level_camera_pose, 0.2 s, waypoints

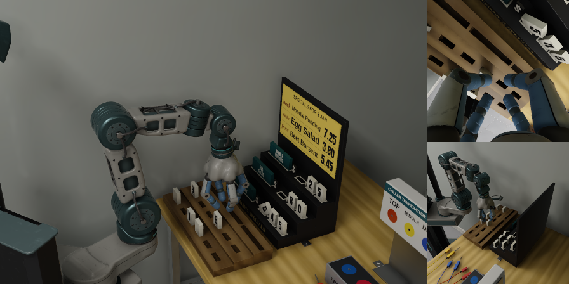R 38 975 1381, 7 100 0, 36 -3 -93, 35, tips 0 -27 158, 27 0 157, 0 27 158, -27 0 157. Base. Camera 1101, 0 49 87, 100 0 0
R510744595507600500536497407035t500500500i500500500m500500500r500500500 B500500500

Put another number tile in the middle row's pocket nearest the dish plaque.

R499748594492600496498496400035r501500500
